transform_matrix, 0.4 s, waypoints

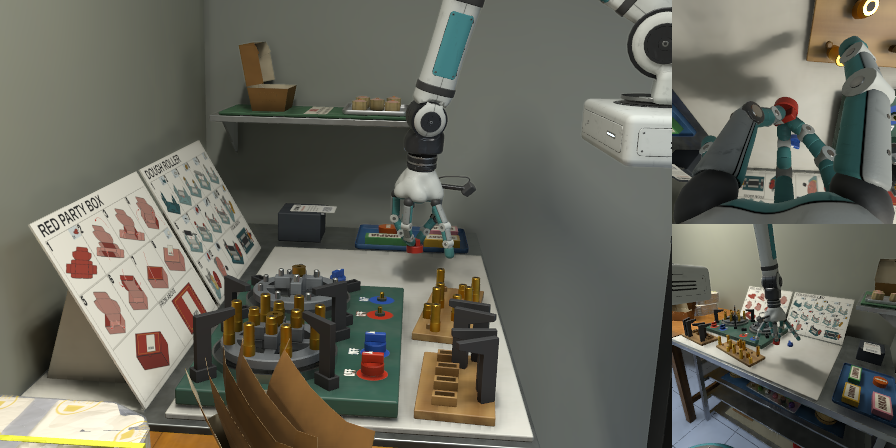R 475 -127 115, 5 -11 -99, 88 48 -1, 5, tips 0 -11 146, 90 -29 144, 6 9 146, -6 9 146, -100 -32 140. Base. Camera 497 1464 525, 9 -97 -24, -100 -9 2
matrix: -0.479 0.876 0.050 0.475 0.869 0.482 -0.112 -0.127 -0.122 -0.010 -0.992 0.115; gripper: 0.005; thumb: 0.000 -0.011 0.146; index: 0.090 -0.029 0.144; middle: 0.006 0.009 0.146; ring: -0.006 0.009 0.146; little: -0.100 -0.032 0.140
base: 0.000 0.000 0.000

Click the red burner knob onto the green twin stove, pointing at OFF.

matrix: -0.787 0.607 0.109 0.496 0.604 0.794 -0.063 -0.026 -0.125 0.016 -0.992 0.118; gripper: 0.009; thumb: 0.000 0.014 0.128; index: 0.090 -0.029 0.145; middle: -0.007 -0.009 0.131; ring: 0.006 -0.012 0.130
